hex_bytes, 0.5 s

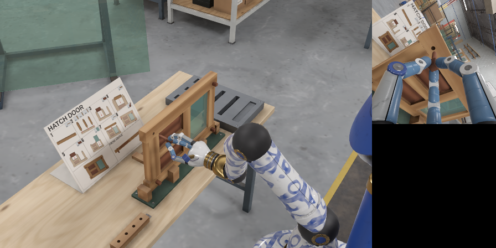R -51 1022 1166, -82 0 58, 50 -50 71, 11, tips 0 -14 147, 10 6 145, -12 7 147. Base. Camera 1286, 0 63 78, 100 0 0

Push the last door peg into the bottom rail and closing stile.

7F68018918327B780BFFF800800800800800800800800800800800800
